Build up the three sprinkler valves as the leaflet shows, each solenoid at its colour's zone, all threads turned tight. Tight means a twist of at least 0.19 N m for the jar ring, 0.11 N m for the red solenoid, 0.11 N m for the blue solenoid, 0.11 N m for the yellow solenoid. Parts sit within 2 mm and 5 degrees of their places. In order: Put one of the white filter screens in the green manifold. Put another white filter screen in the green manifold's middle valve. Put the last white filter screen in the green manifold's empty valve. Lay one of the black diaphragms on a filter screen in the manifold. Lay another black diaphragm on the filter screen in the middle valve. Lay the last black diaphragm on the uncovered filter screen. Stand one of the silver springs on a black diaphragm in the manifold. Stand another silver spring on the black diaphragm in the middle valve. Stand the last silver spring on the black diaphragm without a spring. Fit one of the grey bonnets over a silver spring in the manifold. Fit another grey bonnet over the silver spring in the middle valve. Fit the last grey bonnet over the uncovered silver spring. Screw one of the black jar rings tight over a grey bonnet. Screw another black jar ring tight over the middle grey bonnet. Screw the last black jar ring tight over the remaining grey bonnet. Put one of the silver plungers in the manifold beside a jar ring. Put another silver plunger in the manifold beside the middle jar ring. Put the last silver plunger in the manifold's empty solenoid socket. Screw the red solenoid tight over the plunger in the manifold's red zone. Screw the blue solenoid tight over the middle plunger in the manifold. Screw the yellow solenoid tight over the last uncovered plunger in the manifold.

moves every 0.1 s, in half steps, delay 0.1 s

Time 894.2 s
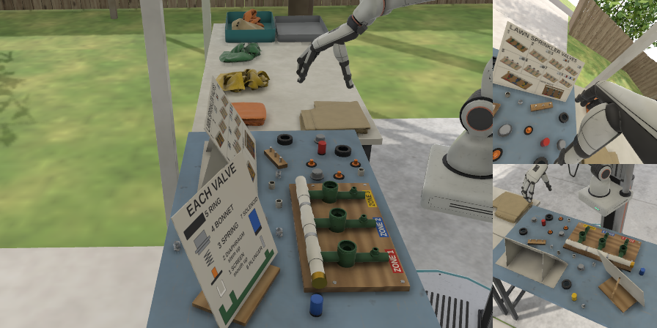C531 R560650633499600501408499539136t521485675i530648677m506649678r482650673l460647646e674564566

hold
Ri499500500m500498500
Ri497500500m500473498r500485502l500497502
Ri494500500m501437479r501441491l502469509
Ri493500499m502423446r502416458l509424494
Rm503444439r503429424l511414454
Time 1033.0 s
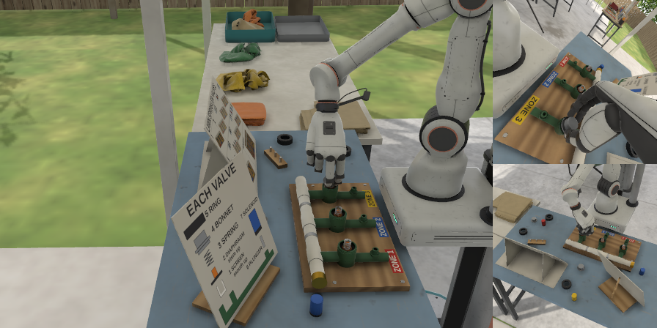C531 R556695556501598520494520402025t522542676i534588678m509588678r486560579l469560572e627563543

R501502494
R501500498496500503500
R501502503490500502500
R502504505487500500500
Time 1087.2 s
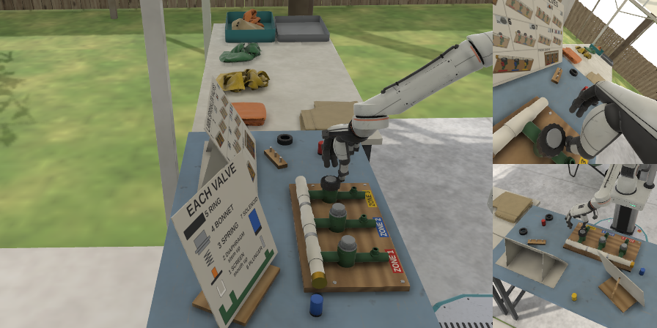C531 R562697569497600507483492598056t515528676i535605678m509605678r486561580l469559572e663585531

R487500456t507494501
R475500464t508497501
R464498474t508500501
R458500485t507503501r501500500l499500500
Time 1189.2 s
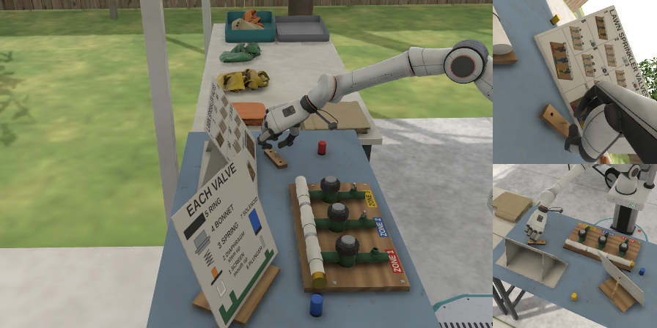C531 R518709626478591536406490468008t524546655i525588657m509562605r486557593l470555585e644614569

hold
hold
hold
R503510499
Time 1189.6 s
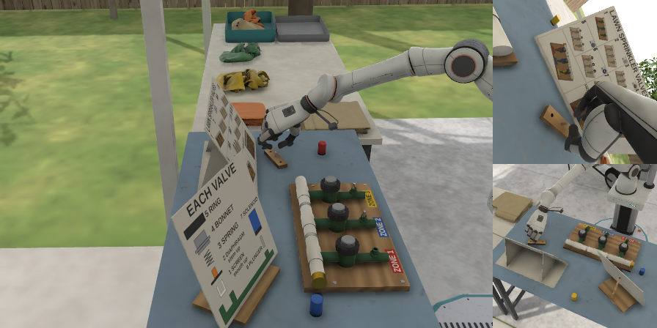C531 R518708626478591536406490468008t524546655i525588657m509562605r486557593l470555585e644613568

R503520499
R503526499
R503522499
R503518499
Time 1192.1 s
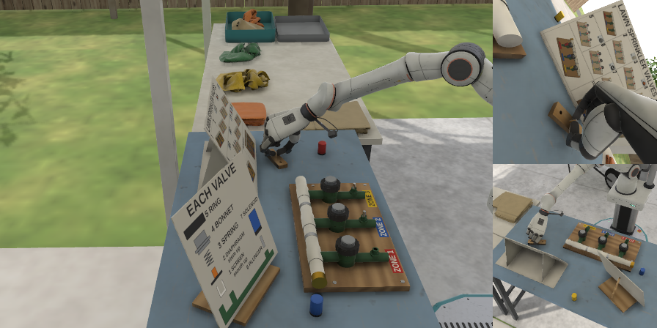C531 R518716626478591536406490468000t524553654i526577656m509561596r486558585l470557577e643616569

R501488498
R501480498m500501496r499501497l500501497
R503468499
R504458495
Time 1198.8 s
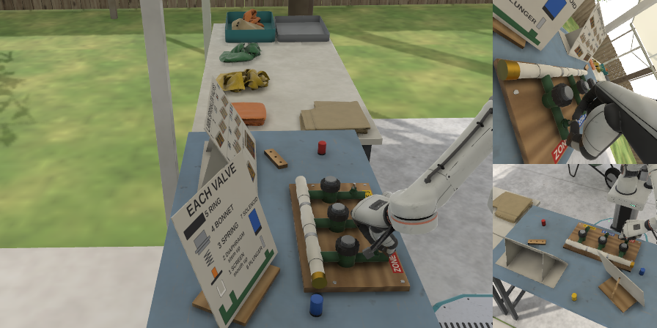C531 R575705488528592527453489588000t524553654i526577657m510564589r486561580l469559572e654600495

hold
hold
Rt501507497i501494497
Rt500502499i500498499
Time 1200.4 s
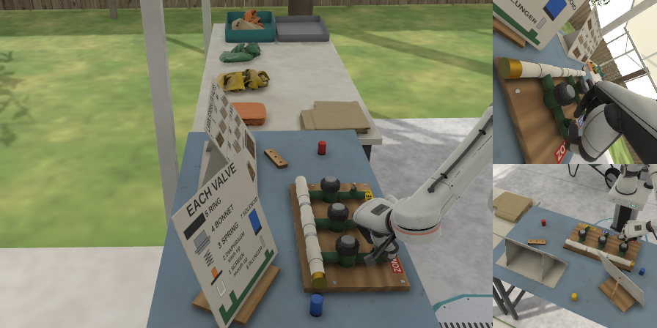C531 R575706488527592530453486587006t524547655i525586656m509561603r486557590l469556583e653602493

Rr500500503l500500501
hold
R504490502r500500502
R504480502
R501476503
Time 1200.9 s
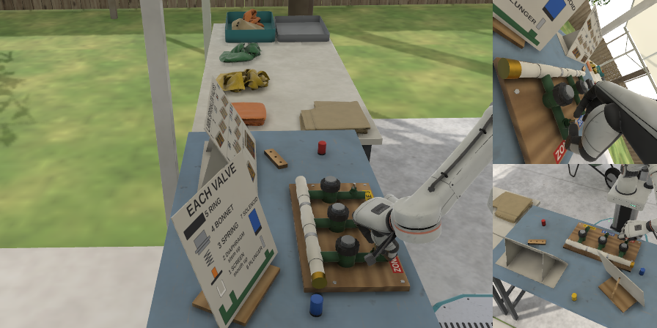C531 R575705488527592530453486587005t524547655i525586656m509561605r486557593l469556584e654601493

R501480503
R501488503
hold
hold
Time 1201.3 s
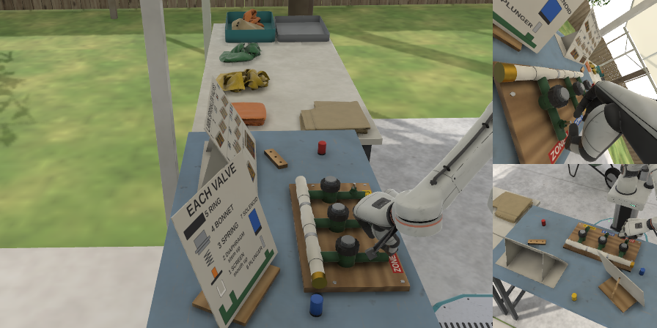C531 R575702488527592530453486587005t524547655i525586656m509561605r486557594l469556584e655600494

hold
Rt500499502i500502503m500500502
Rt500490511i498514515m499502517
Rt499468522i499535522m498514545
Rt501448519i503551516m498554565
Rt500452509i505541505m498585553
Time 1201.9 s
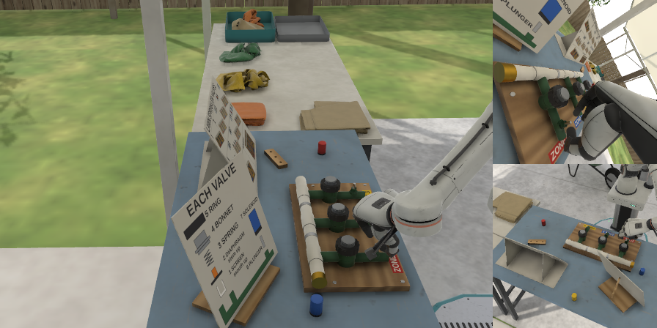C531 R575702488527592530453486587026t524536667i523603673m508563625r486557594l469556584e655600494

Rt498468499i507525498m501570526
Ri507510498m503534503
Ri505505499m503510499
hold
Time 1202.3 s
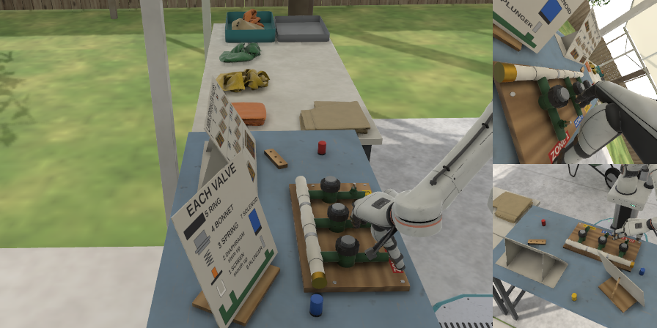C531 R575702488527592530453486587136t523487676i530646678m507643679r486557594l469556584e655600494

R504496502t499501500i501495501m500497500
R504486502t499507501i500489501m500489500
R503470504t500512501i500486500m500488500
R500448513499498502500t500515501i500489500m500487500
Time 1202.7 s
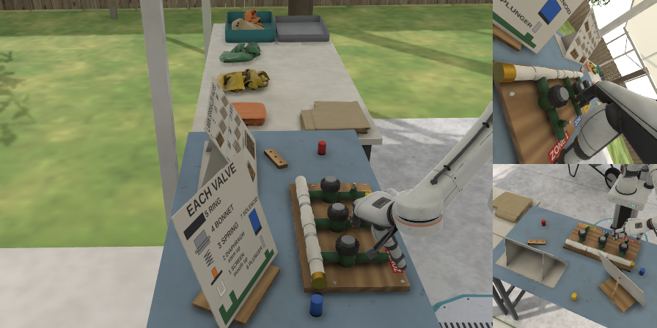C531 R576701488527592530453486587134t521487676i534642678m509643678r486557594l469556584e655599494

R499430526499496502500t500513500i500488500m500488500
R498424546497494501500t500512500i500487500m500488500
R497432563496494503500t500512500i500488500m500488500
R495446582496492505500t500512500i500488500m500488500
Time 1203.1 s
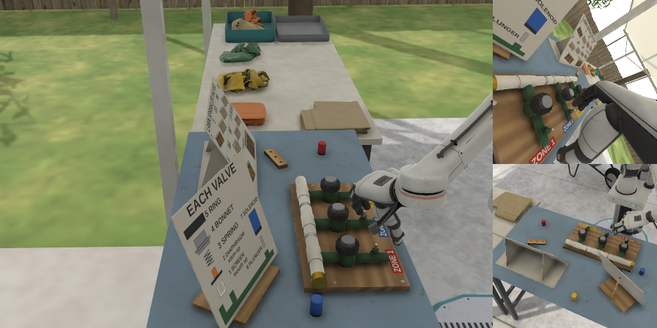C531 R575689492526592529451486586104t521503677i533628678m509628678r486557594l469556584e660593500

R494458597496488505500t500511500i500488500m500488500
R493470605495488506500t500510500i500488500m500488500
R494476608495488506500t500510500i500488500m500488500
R494484608495488506500t500510500i500488500m500488500
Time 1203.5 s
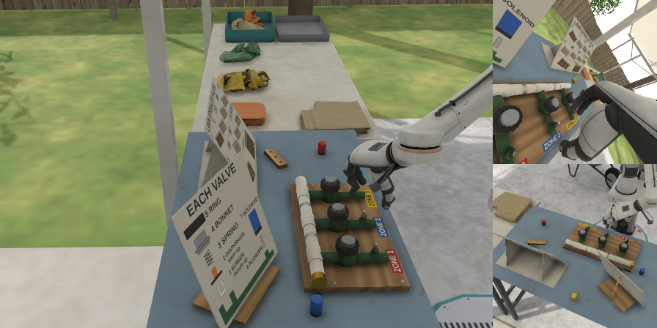C531 R573678513520594527445488582071t522518677i533610678m509611678r486557594l469556584e670583512

R494488608495488506500t500510500i500489500m500489500
R494490608493488506500t500510500i500495500m500495500
R493492609492486507500t500501500i500499500m500499500
R491494608494488508500t501510498i499493499m500494499r500500498l501500498
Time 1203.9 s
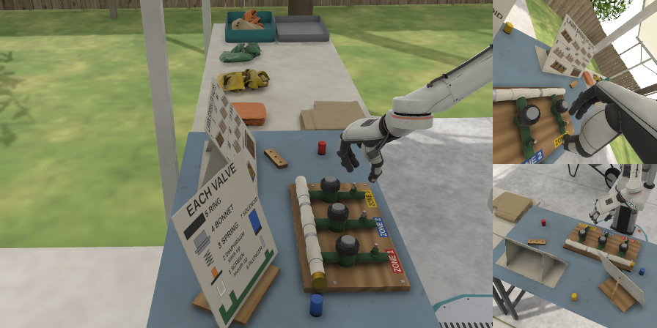C531 R571676536515596524438491578046t522531677i533597678m509598678r486557594l469556584e679578522

R493496609495488506500t500502500i500499500m500498500r499500500l501500500
R491496608495488506500t500504500
R493496609493488506500t500505500i500499500m500498500r499500500
R491496608492488507500t499500500i500501500m500501500r500500501
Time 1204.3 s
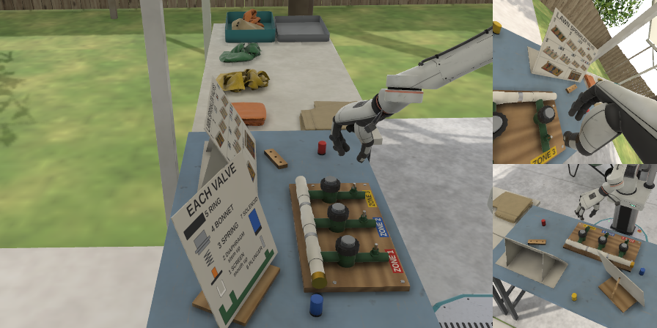C531 R569675559510598519431493572039t522535676i533595678m509595678r486557593l470556584e685576529

R491498608494488508500t499500500
R491500608495488506500
R491500608493488506500
R491502608493488506500
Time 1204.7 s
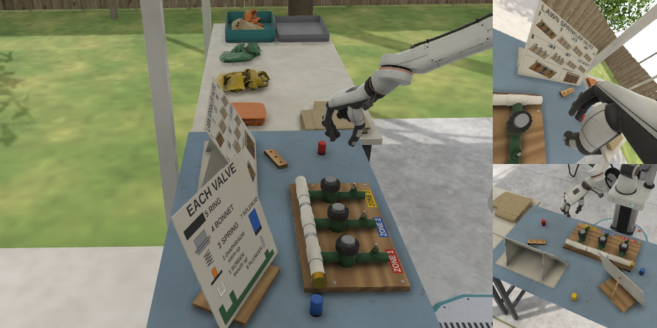C531 R567675582506599514424495565038t521537676i533596678m509596678r486557594l470556584e686576534

R491502608495488506500
R493506605493488506500
R492510598494488504500
R492516596494490504500
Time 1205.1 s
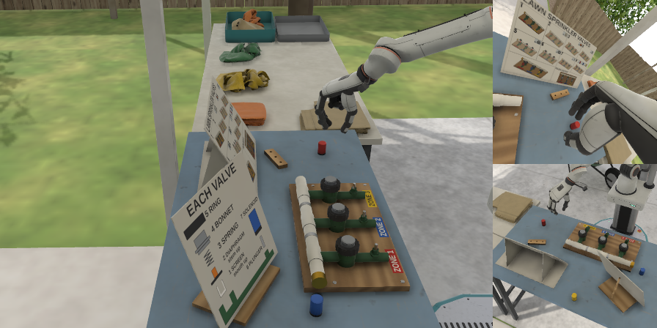C531 R565676605502600508418497558038t521537676i533596678m509596678r486557594l470556584e681578543

R491522595494490504500
R492534591496490505500
R492548582496492505500
R495560562496494505500
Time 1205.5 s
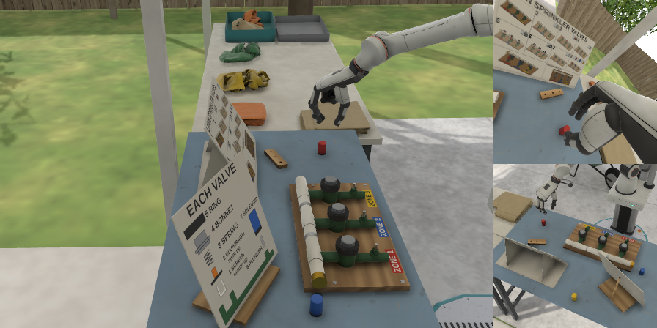C531 R563681625501600503414499551038t521537676i533596678m509596678r486557594l470556584e673584554

R497566543498496504500
R499562522499498502500
R500554509
R500540500501500503500
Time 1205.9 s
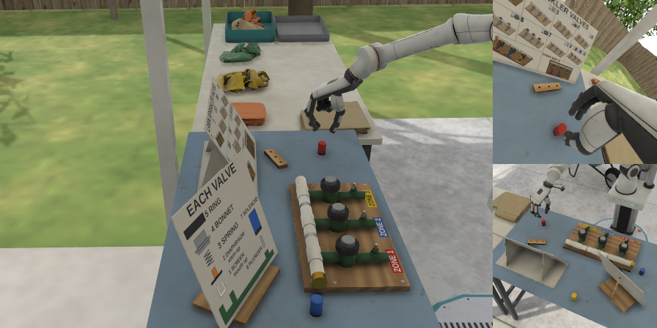C531 R562694635500600500412500548038t521537676i533596678m509596678r486557594l470556584e667590563

R501528498
R502514496
hold
hold
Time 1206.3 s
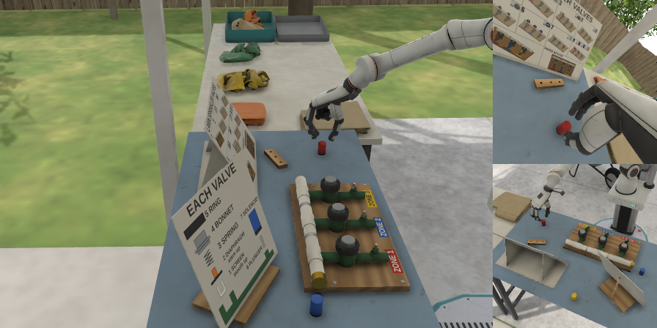C531 R562701636499600500412499548038t521537676i533596678m509596678r486557594l470556584e665592565

R503498499
hold
R503506499
R501518498
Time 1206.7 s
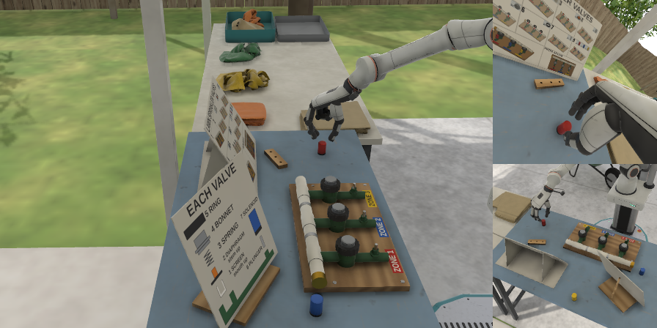C531 R562702636499600501412499548038t521537676i533596678m509596678r486557594l470556584e665592565

R501524498
R503524499
R504518497
R504514497
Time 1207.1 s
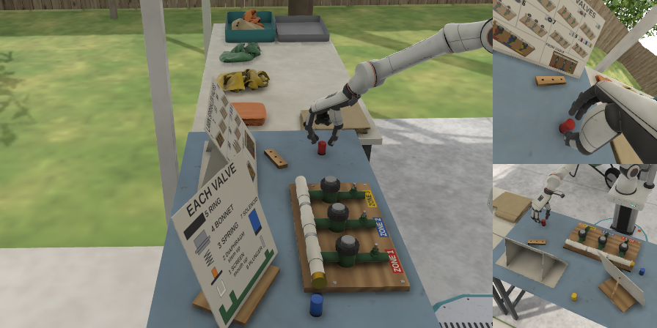C531 R562707636499600501412499548038t521537676i533596678m509596678r486557594l470556584e664594566

R501504498
hold
hold
hold
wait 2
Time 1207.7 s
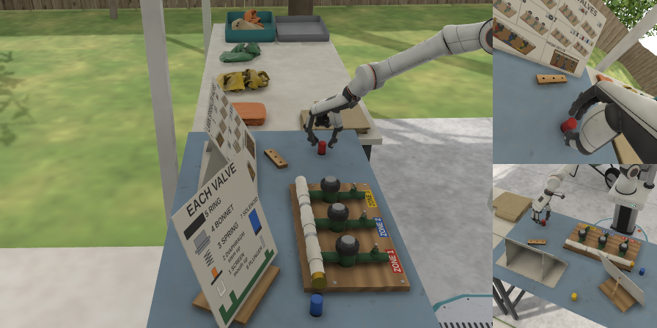C531 R561708635499600501412499548038t521537676i533596678m509596678r486557594l470556584e663594567

R502498496
R503498495
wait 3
Rt500504500i500496500m500496500
hold
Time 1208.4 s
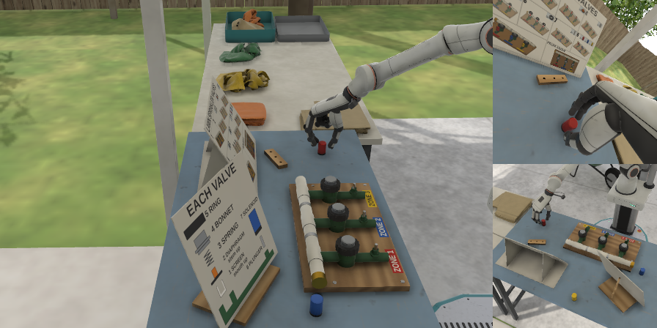C531 R562708635499600501412499548038t521537676i533596678m509596678r486557594l470556584e663594566

Rt500504500i500495500m500496500
Rt500503500i500495500m500496500
Rt500503500i500495500m500496500
Rt500503500i500495500m500496500
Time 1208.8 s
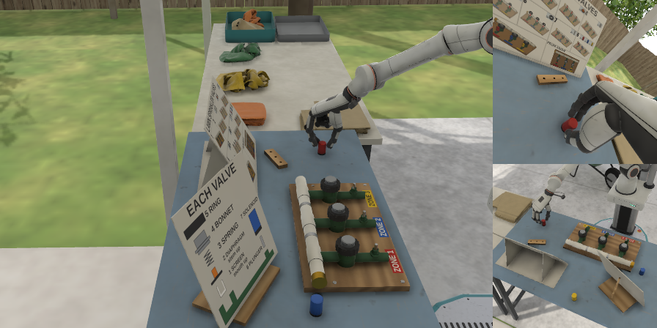C531 R562708635499600501412499548028t521541676i533590678m509591678r486557594l470556584e663594566

Rt500503500i500495500m500495500
Rt500499500i501500500m500495500
Rt500501500i500499500m500500499
Rt501507499i499497499m500499499r500500498l500500499
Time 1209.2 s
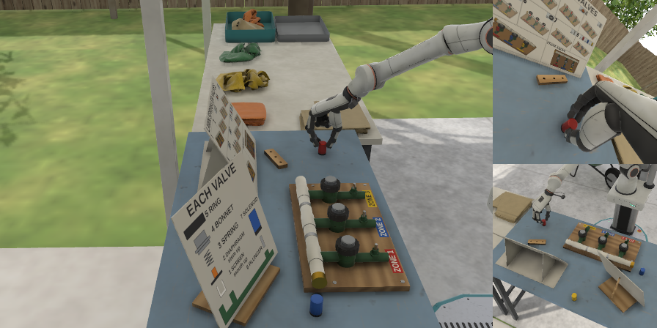C531 R561708635499600501412499548023t521542677i534586678m509587678r486557594l470556584e663594566

Rt501511498i499495499m500498499r500500496l501500496
Rt501508498i499496499r500500496
Rm500497499r500500496l501501496
Rt500507498r500500496l501501496
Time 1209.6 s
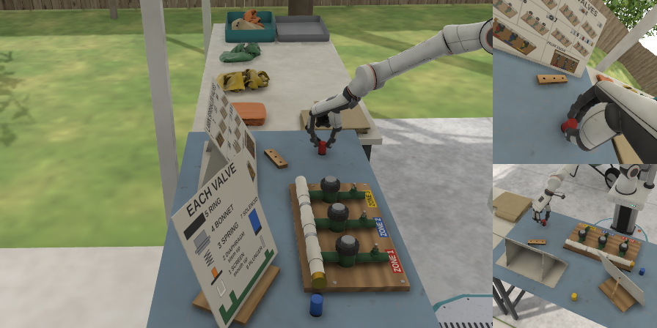C531 R562708635499600501412499548021t522544677i534586678m509588678r486557591l470556581e664594566

Rr500501496
Rt500508498i500495498r500501496l500501497
Rm500496498r500501496l500501497
R503490499t501510497i499494498m499495498r500501496l500501497
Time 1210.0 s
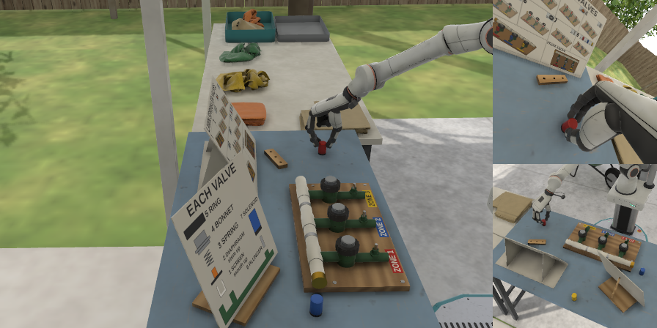C531 R562708635499600501412499548021t521544676i534586678m509587678r486558586l470557577e663594566

R503476499r500501496l500501497
R503456495l500501497
R504434482500498500500t501510498r499502498l500501498
R504426464501494498500r499502498
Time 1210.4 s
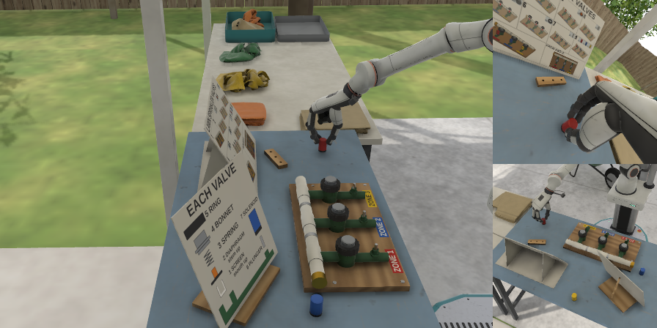C531 R562704635499600501412499548021t521544676i534586678m508587677r486558581l469559573e665592565

R505430438499490497500t501512497i499493498m500495498
R506442412497488496500r500502499
R510456394497486496500
R511468383497484496500
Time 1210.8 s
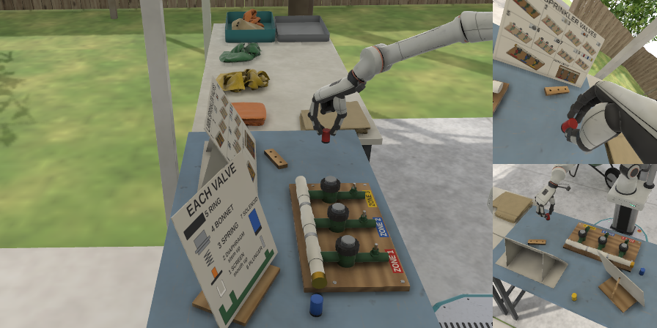C531 R562690623500600501409500542020t521545676i534586678m508587677r486560580l469559572e671585556

R511478377498484495500
R511482377498484495500
R511486379495484496500
R509488378495482496500
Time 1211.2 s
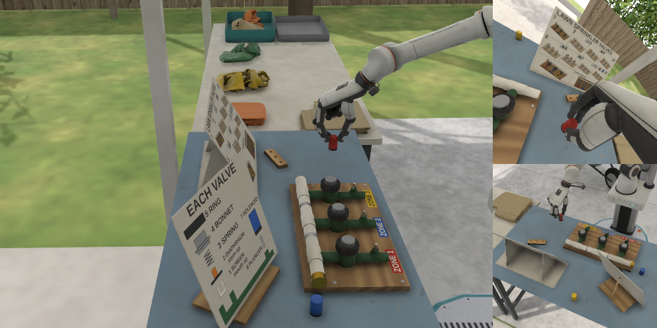C531 R564684597502600501405502532020t521545676i534586678m508587677r486561579l469559572e679579545

R511490379496482494500
R511490377496484494500
R511492379497484496500
R511492379497482496500
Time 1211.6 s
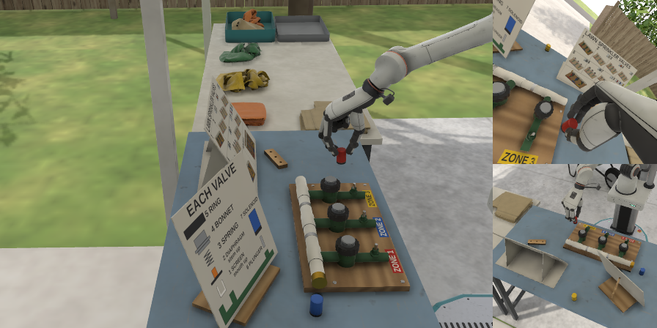C531 R566682571505600500402505520020t521545676i534586678m508587677r486561579l469559572e686576537

R511492379495484496500
R509492378495484496500
R510492376498482495500
R511492377498482495500
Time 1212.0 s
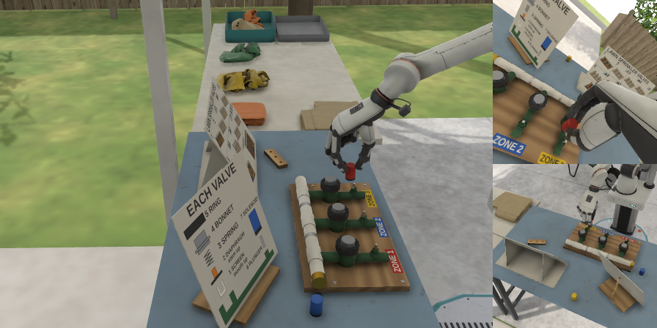C531 R568681545507600501401507508020t521545676i534586678m508587677r486561579l469559572e691575532

R511494379497484496500
R511494379495484496500
R511494379497484496500
R510498381497484496500
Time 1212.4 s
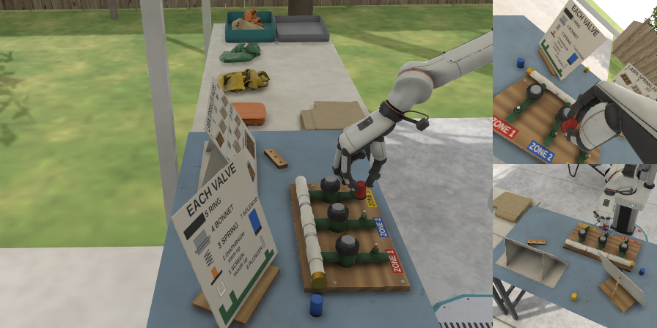C531 R570679519510599502401510496020t521545676i534586678m508587677r486561579l469559572e692574529

R509504387497484496500
R509512396497486496500
R509522416497488496500
R507534439496492498500
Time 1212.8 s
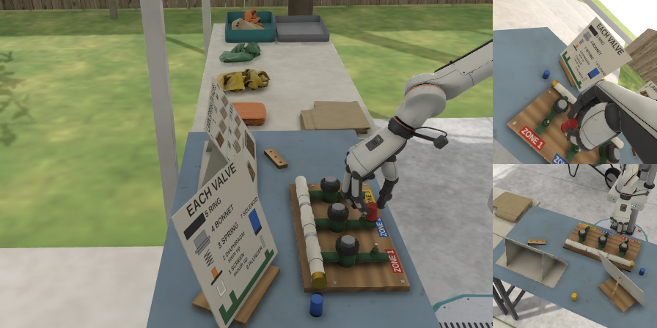C531 R571680495512599504402513485020t521545676i534586678m508587677r486561579l469559572e689575525

R505548465496496498500
R504550486498498499500
R502538496
R503524499
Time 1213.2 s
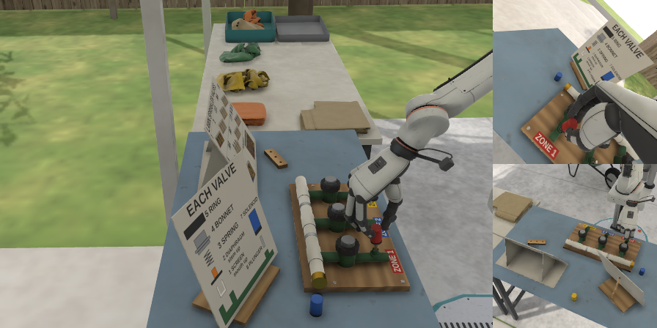C531 R572689486514599504403514480020t521545676i534586678m508587677r486561579l469559572e683577522

hold
hold
hold
hold
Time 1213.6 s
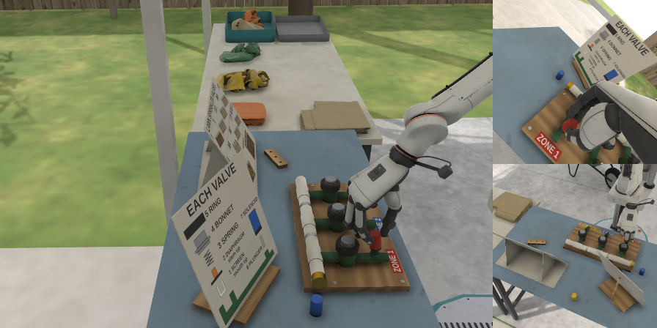C531 R572693485514599503403514480020t521545676i534586678m508587677r486561579l469559572e682577522

hold
R501498503
R500498504
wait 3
R504502502
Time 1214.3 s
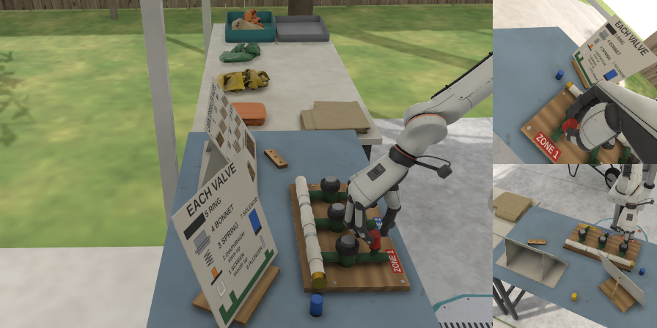C531 R572693486514599503403514480020t521545676i534586678m508587677r486561579l469559572e682577522

R504504502
R504506502
R504504502
R508504502498500504500
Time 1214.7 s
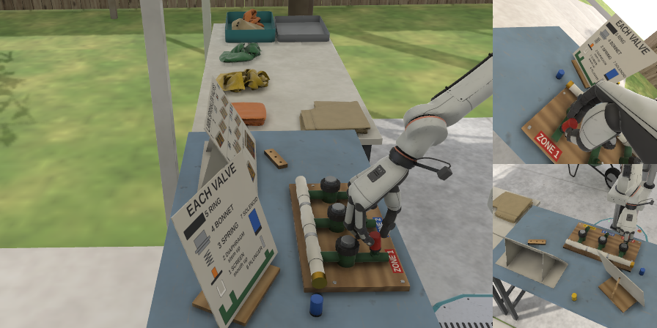C531 R572694486514599503403514480020t521545676i534586678m508587677r486561579l469559572e682577522

R510502502497500507500
R511502505497500512500
R509502504498500514500
R510502502497500516500
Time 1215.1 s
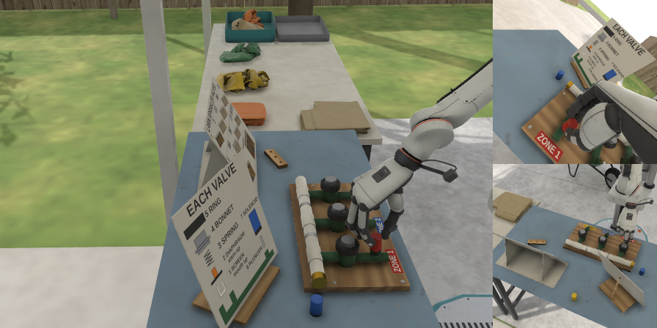C531 R573695486507600501402508480020t521545676i534586678m508587677r486561579l469559572e685576523

R510502502498500514500
R505498503498500510500
hold
hold
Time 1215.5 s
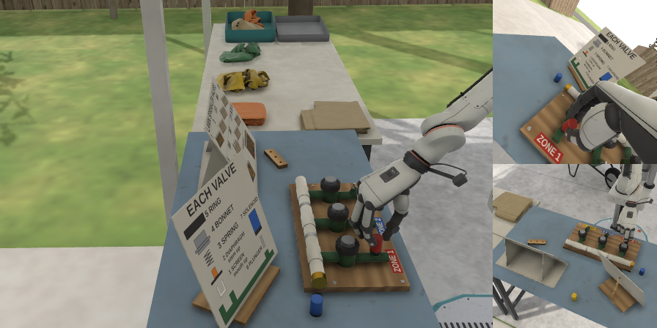C531 R574695486498600500402498480020t521544676i534585678m508586677r486561579l469559572e689575524

R503498504501504498500
R503498504500508500500
R503500504500516500500
R504500502500524500500
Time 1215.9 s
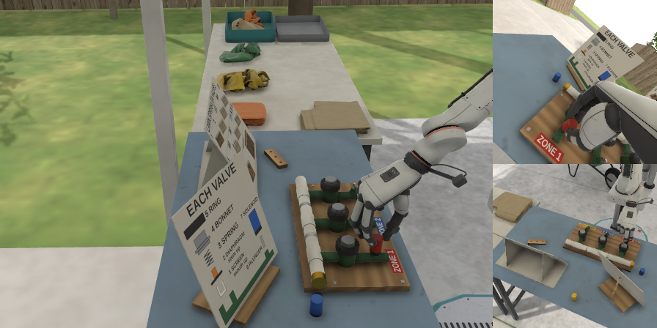C531 R574695486499600499401499484020t521545676i534585678m508587677r486561579l469559572e689575524

R504500502501532498500
R504498502500538500500
R504500502502548501500
R502500501502564501500
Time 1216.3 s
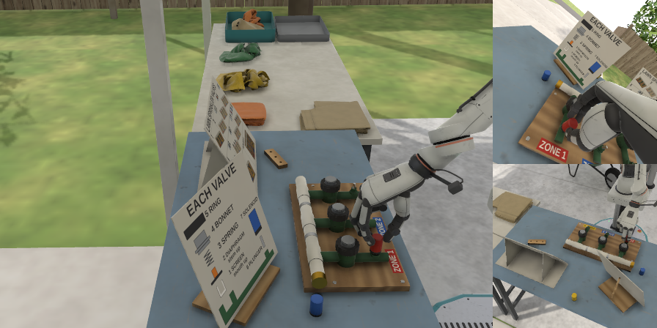C531 R574695486499600499400499510020t521545676i534586678m508587677r486561579l469559572e689575522

R502498501503578499500
R502498501501588498500
R502500501501592498500
R502498501503590499500
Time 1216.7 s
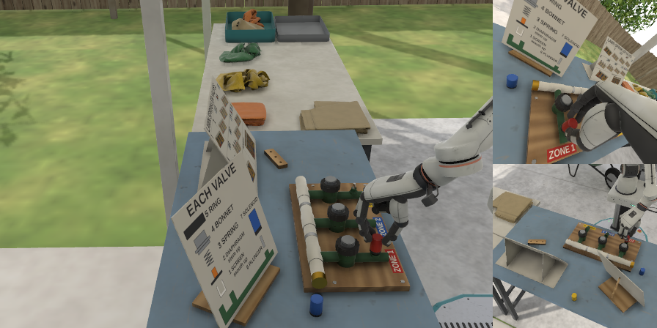C531 R574695486498600499424499565020t521545676i534586678m508587677r486561579l469559572e682578515

R502498501504582497500
R502500501502562496500
R502498501499538497500
R502498501499518497500
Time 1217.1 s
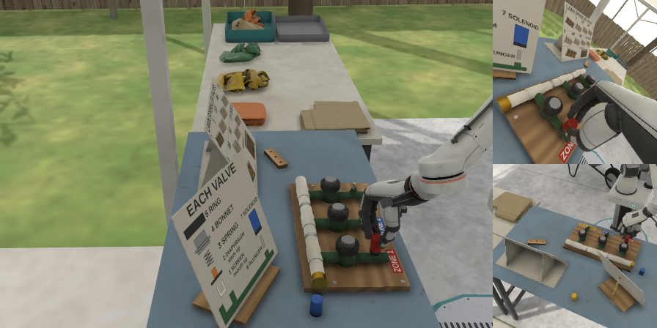C531 R574696486498600500468499595020t521545676i534586678m508587677r486561579l469559572e670585506

hold
hold
R492498512500500500500t502508498i499495499m500497499
R483496523t500502500i500499500m500499500
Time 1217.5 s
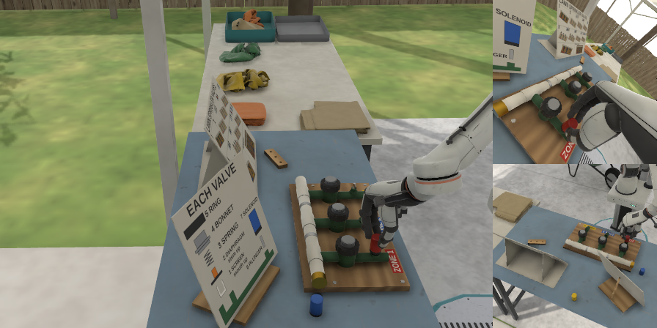C531 R574696486499600500472499596020t520545676i534585678m508587677r486561579l469559572e668587505

R474496527t501501500i500502500m500502500
R471500528t501504499i501505501m500504501
R479500534t500506498i500505500m500504500
R495502539t499508498m500503500
